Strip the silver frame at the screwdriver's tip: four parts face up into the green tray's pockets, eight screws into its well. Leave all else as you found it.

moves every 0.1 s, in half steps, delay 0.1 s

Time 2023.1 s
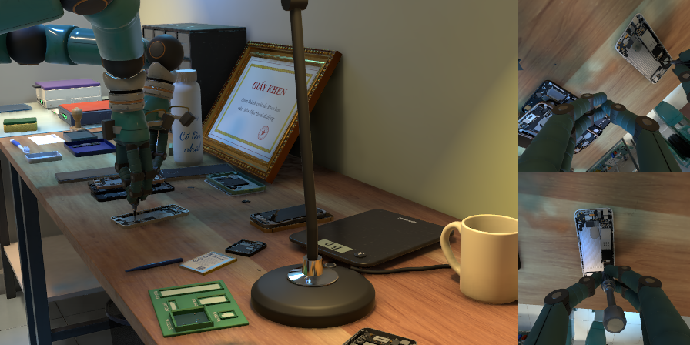C514 R442585549500600500558500419003t500491645i512509646m488513645e444494481 L442583586480595477467471410000t500506645i512496646m488497646e382523619

R500498498
hold
R500498500t500515493i500494498m500482492
R500500500t500514493i500495498
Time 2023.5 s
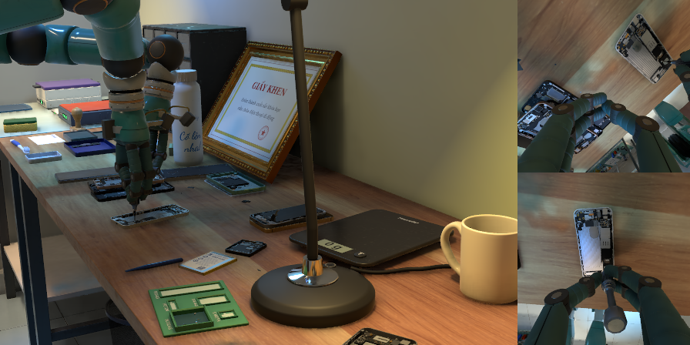C514 R442585548500600500558500419003t500491645i512509646m488513645e444494481 L443583586480595477467471410000t500506645i512496646m488497646e382523619

R500502500
R500504500
R500504500
hold
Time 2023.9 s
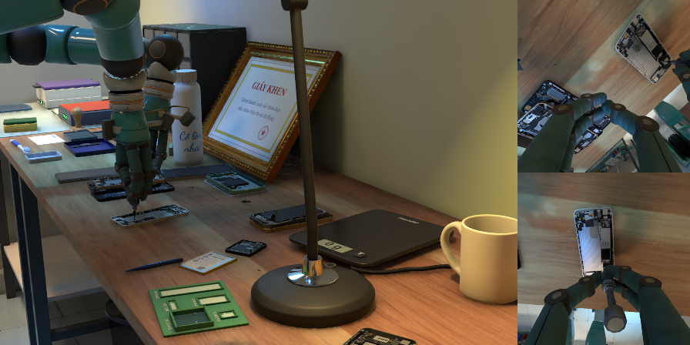C514 R442585549500600500558500419004t500491645i512509646m488513645e444494481 L443583586480595477467471410000t500506645i512496646m488497646e382523619

Rt500516492i500492497m500481492
Rt500519490i500491496m500479491
Rt500521489i500489495m500478490
hold
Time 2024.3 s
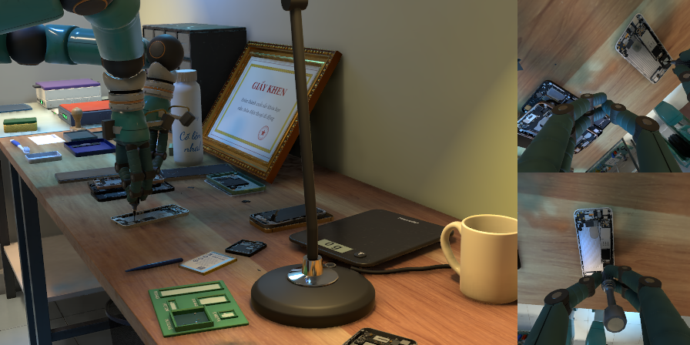C514 R442585549500600500558500419003t500491645i512509646m488513645e444494481 L442583586480595477467471410000t500506645i512496646m488497646e382523619

hold
Rt500520489
hold
hold
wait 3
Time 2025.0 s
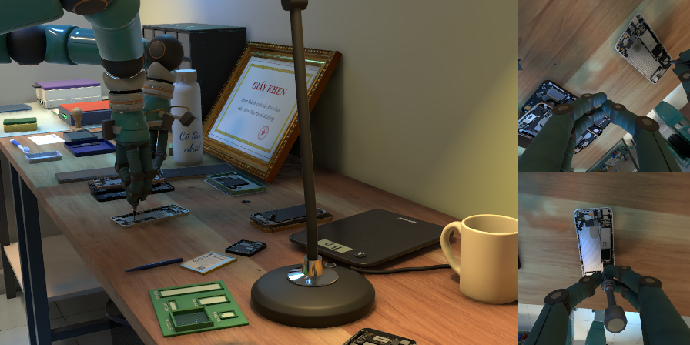C514 R442585549500600500558500419003t500491645i512509646m488513645e444494481 L442583586480595477467471410000t500506645i512496646m488497646e382523619

hold
R500500500
R500498500
hold
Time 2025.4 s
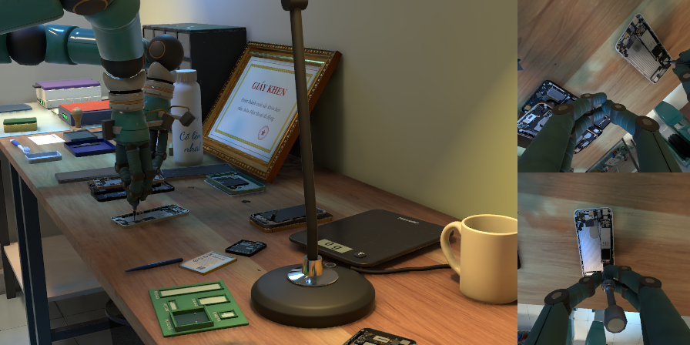C514 R442585549500600500558500419003t500491645i512509646m488513645e444494481 L442583586480595477467471410000t500506645i512496646m488497646e382523619

Rt500515493i500494498m500482492
Rt500514493i500495498
R500502500
R500504500
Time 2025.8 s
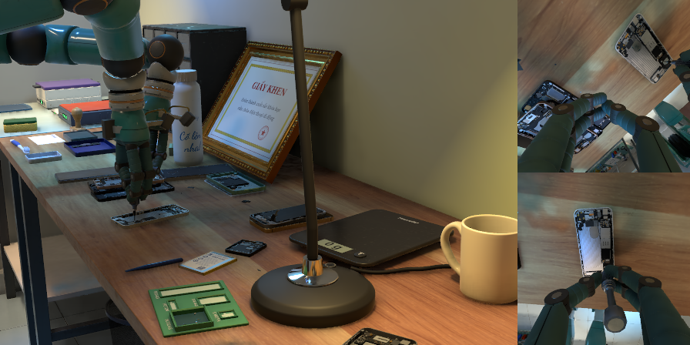C514 R442585549500600500558500419004t500491645i512509646m488513645e444494481 L443583586480595477467471410000t500506645i512496646m488497646e382523619

R500504500
Rt500515492i500493497
Rt500517491i500492496m500480491
Rt500520490i500490496m500479490
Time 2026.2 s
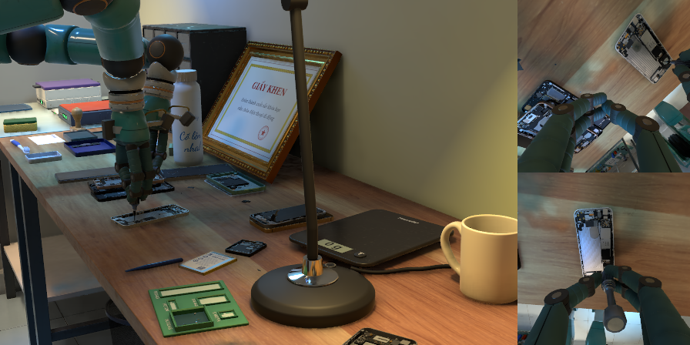C514 R442585549500600500558500419004t500491645i512509646m488513645e444494481 L442583586480595477467471410000t500506645i512496646m488497646e382523619

Rt500520489i500489495m500478489
hold
hold
hold
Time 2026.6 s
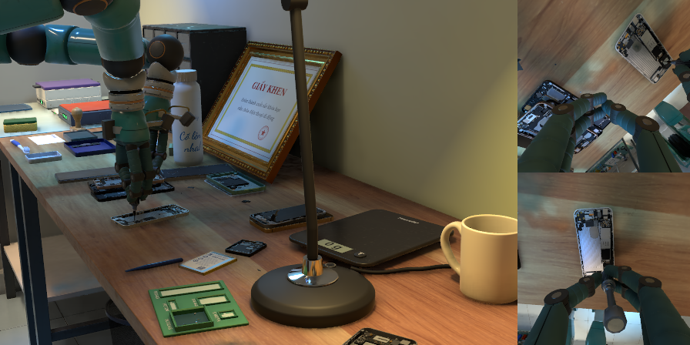C514 R442585549500600500558500419003t500491645i512509646m488513645e444495481 L442583586480595477467471410000t500506645i512496646m488497646e382523619

hold
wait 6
R500500500
R500498500
Rt500518491i500492497m500480491
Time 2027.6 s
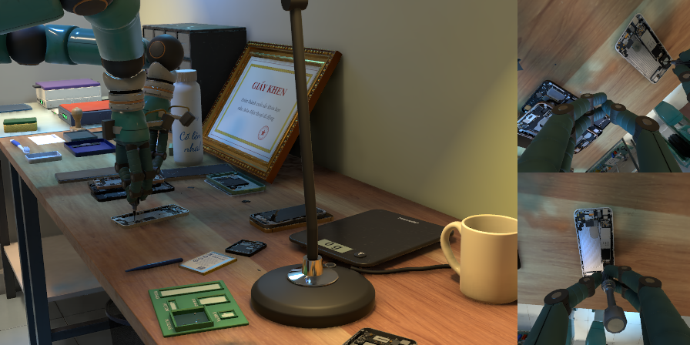C514 R442585549500600500558500419003t500491645i512509646m488513645e444494481 L443583586480595477467471410000t500506645i512496646m488497646e382523619

Rt500514494i500495499m500483493
R500500500i500495498
R500502500t500514493
R500504500
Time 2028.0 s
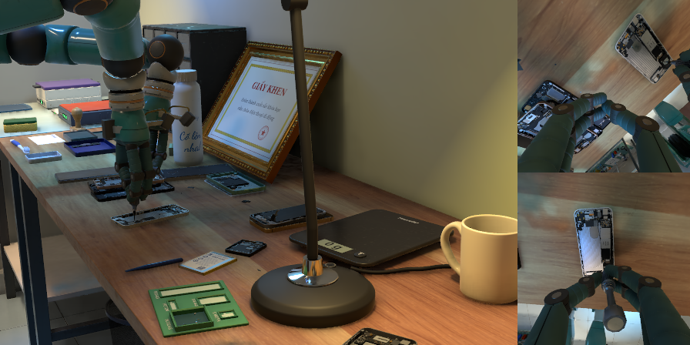C514 R442585549500600500558500419004t500490645i512509646m488513646e444494481 L443583586480595477467471410000t500506645i512496646m488497646e382523619

R500506500
Rt500515492i500493497m500482492
Rt500517491i500492497m500480491
Rt500520490i500490496m500478490
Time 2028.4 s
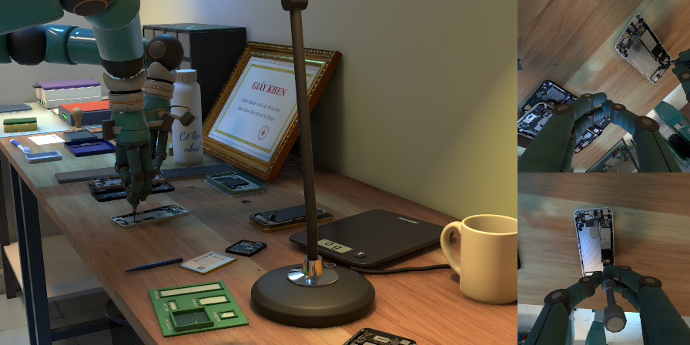C514 R442585549500600500558500419004t500491645i512509646m488513645e444495481 L442583586480595477467471410000t500506645i512496646m488497646e382523619

Rt500520489i500489495
R500504500
hold
hold
